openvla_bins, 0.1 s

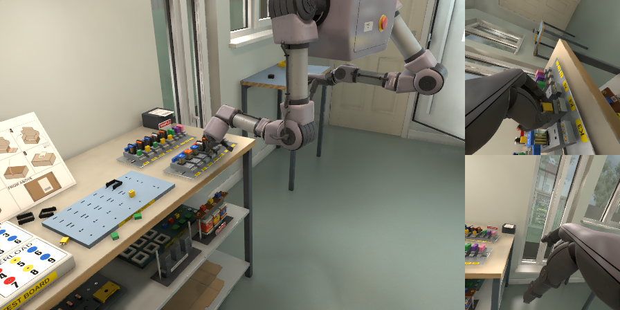R 301 -270 1548, -56 72 40, -52 -69 50, 96, tips 15 -12 123, 26 105 124, 5 106 125, -16 106 122, -40 102 103. L -95 -31 1439, -44 57 69, -34 61 -72, 8, tips 14 -28 123, 21 -58 126, 5 -43 111, -11 -40 66, -27 -38 59. Base. Camera 655, -3 -90 -44

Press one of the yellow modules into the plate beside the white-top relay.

128 128 128 128 128 128 255 128 128 128 128 128 128 128 128 128 128 128 128 128 128 128 128 127 127 128 128 128 23 128 128 128 128 126 128 128 129 126 128 128 128 128 128 128 128 128 128
